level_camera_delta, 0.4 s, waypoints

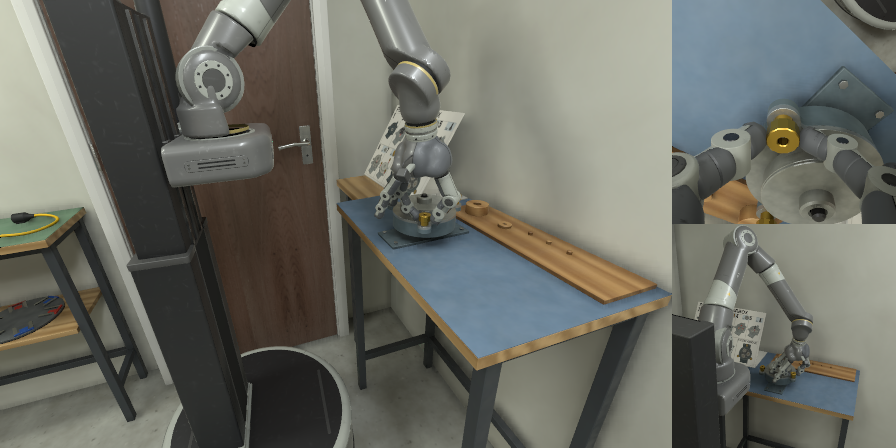R 177 285 662, 12 98 15, -79 0 61, 24, tips 0 -25 176, 30 99 175, 0 22 178, -30 96 176. Camera 372, -3 41 91, 100 7 0

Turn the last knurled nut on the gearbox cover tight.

R499494500500502500507t500497499i500519488m500504500r500517490
